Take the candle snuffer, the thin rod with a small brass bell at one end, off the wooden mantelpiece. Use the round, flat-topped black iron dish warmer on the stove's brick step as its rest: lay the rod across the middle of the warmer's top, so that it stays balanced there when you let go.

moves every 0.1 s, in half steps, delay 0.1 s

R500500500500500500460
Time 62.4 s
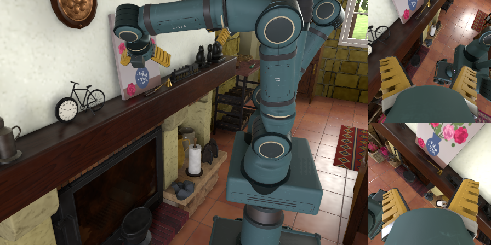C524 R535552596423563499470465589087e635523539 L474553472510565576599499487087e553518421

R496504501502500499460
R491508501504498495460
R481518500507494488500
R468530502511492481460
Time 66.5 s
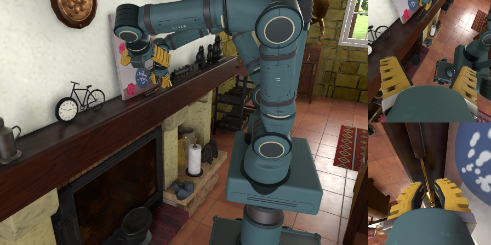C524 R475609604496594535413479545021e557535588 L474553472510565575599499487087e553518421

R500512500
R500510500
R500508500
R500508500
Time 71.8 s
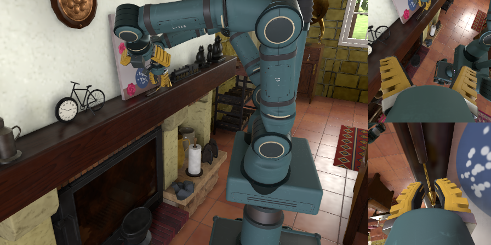C524 R474608601504595531411490545021e553536587 L474553472510565575599499487087e553518421

R500510500
R500512500
R500512500
R500512500
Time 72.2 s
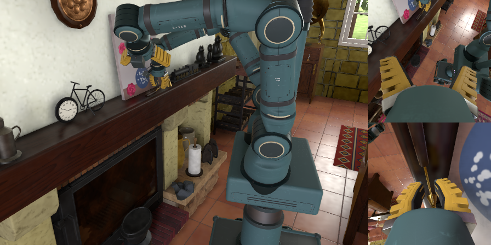C524 R475610601504595531411490544021e553537588 L474553472510565575599499487087e553518421

R500510500
R500508500
R500508500
R500508500
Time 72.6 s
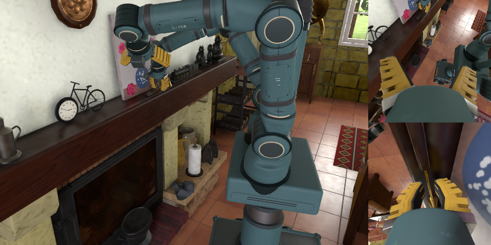C524 R475612601504595531411490544021e552537588 L474553472510565575599499487087e553518421

R500508500
R500500500
hold
hold
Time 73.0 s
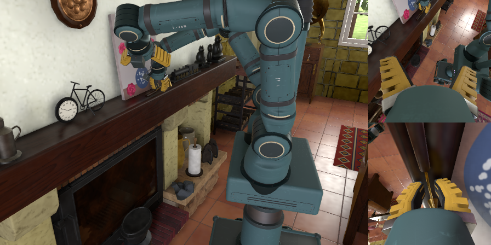C524 R475613601504595531411490544021e552538588 L474553472510565575599499487087e553518421

hold
hold
hold
R500502500
R500502500500500500479
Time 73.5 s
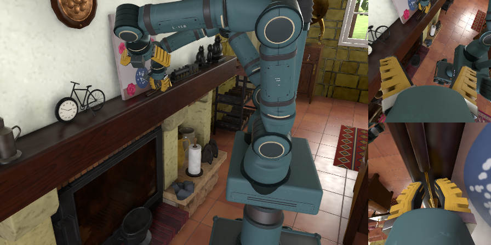C524 R475613601504595531411490544021e552537588 L474553472510565575599499487087e553518421

hold
hold
hold
hold
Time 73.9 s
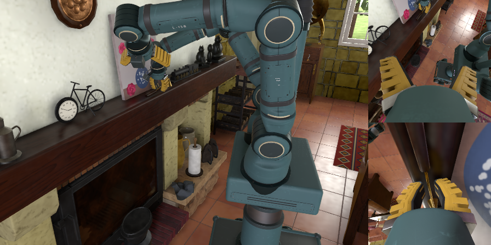C524 R475613601504595531411490544018e552538588 L474553472510565575599499487087e553518421

hold
hold
R500496500
R500490500
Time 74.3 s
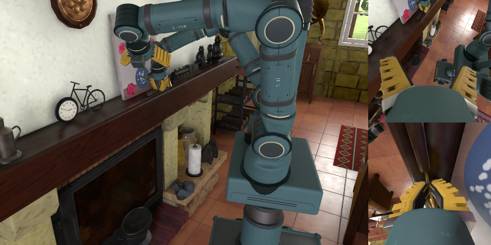C524 R475613601504595531411490544003e552537588 L474553472510565575599499487087e553518421

R500482500
R500476500
R500474500
R500476500
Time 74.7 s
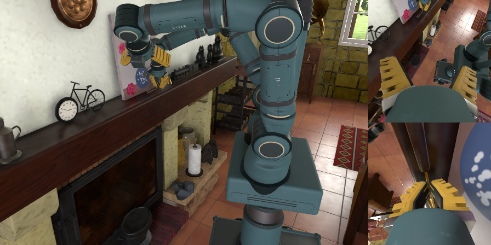C524 R475609601504595531411490544002e553536587 L474553472510565575599499487087e553518421

R500482500
R500488500
R500494500
hold
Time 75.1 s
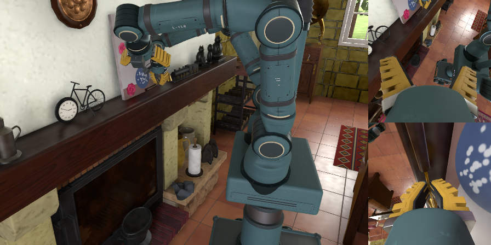C524 R475606601504595531411490544002e554535587 L474553472510565575599499487087e553518421

hold
R508498494
R517496486
R532492472
